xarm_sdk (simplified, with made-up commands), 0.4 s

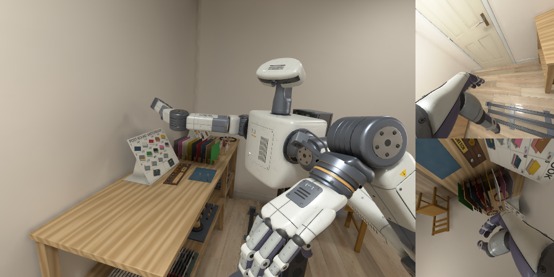R 268 -690 384, -100 2 6, -6 -61 -79, 13, tips 15 33 124, 23 61 125, 6 61 125, -10 40 66, -21 39 60. L 388 464 333, 0 0 -100, -100 0 0, 96, tips 15 12 123, 21 -106 124, 4 -106 125, -13 -107 122, -28 -104 102. Base. Camera 592 676 590, -32 -91 -25, -95 32 5
right.set_servo_cartesian([268.0, -689.7, 383.9, -85.5, 37.5, 91.5])
right.set_gripper_position(117)
right.move_thumb(15.0, 32.9, 124.4)
right.move_index(23.5, 61.1, 125.4)
right.move_middle(6.4, 60.9, 125.2)
right.move_ring(-10.0, 40.0, 66.0)
right.move_little(-21.1, 38.6, 60.0)
left.set_servo_cartesian([387.9, 463.9, 333.1, -180.0, 0.0, -90.0])
left.set_gripper_position(850)
left.move_thumb(15.0, 12.0, 123.1)
left.move_index(21.1, -105.7, 124.2)
left.move_middle(4.0, -106.2, 125.3)
left.move_ring(-12.6, -106.9, 121.5)
left.move_little(-28.2, -104.4, 102.2)
base.move(0.0, 0.0, 0.0)

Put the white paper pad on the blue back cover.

right.set_servo_cartesian([245.0, -775.2, 317.4, -116.8, 29.3, 87.4])
right.set_gripper_position(115)
right.move_thumb(15.1, 32.9, 124.4)
right.move_index(23.5, 60.9, 125.0)
right.move_middle(6.4, 60.9, 125.5)
right.move_ring(-10.2, 39.4, 66.1)
right.move_little(-20.8, 38.6, 60.1)
left.set_servo_cartesian([387.8, 463.8, 333.4, -180.0, 0.0, -90.0])
base.move(-0.2, -0.2, 0.0)
